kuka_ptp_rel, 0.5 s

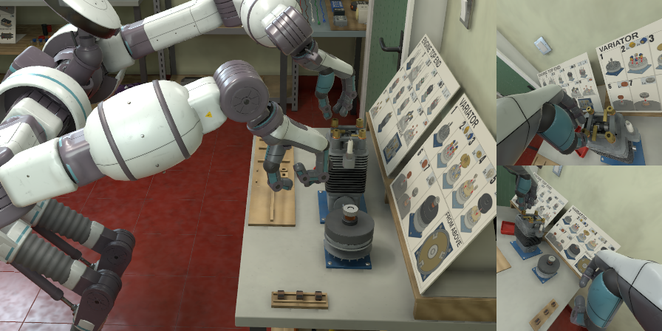R joints -4 103 61 94 104 -71 -3, 719 -525 286, 0 0 -100, 94 34 0, 9, tips 24 37 133, 26 79 135, 9 54 93. L joints 147 8 -91 82 71 -106 103, 814 -116 265, 4 2 -100, -82 -58 -5, 18, tips 22 -39 154, 34 -78 155, 9 -77 154. Torso joints 271. Base. Camera 686 -1513 896, -5 87 -49, 100 5 -1

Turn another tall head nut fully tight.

R: PTP_REL {A1 0.11, A2 -0.05, A3 0.06, A4 0.06, A5 -0.02, A6 -0.11, A7 0.03}
R: GRIP(9.0)
L: PTP_REL {A1 -0.51, A2 0.20, A3 -1.76, A4 1.21, A5 0.08, A6 1.46, A7 1.65}
